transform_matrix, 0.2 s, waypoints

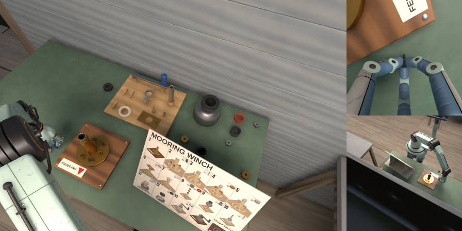R 256 542 40, 0 0 -100, -55 84 0, 4, tips 0 -11 146, 8 5 146, -9 5 146. Base. Camera 144 -36 867, 48 18 -86, 40 -92 4
matrix: -0.838 -0.546 -0.003 0.256 -0.546 0.838 -0.001 0.542 0.003 0.001 -1.000 0.040; gripper: 0.004; thumb: 0.000 -0.011 0.146; index: 0.008 0.005 0.146; middle: -0.009 0.005 0.146
base: 0.000 0.000 0.000

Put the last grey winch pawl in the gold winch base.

matrix: -0.838 -0.546 -0.003 0.256 -0.546 0.838 -0.001 0.542 0.003 0.000 -1.000 0.048; gripper: 0.000; thumb: 0.000 -0.004 0.143; index: 0.000 0.000 0.141; middle: -0.002 0.001 0.142
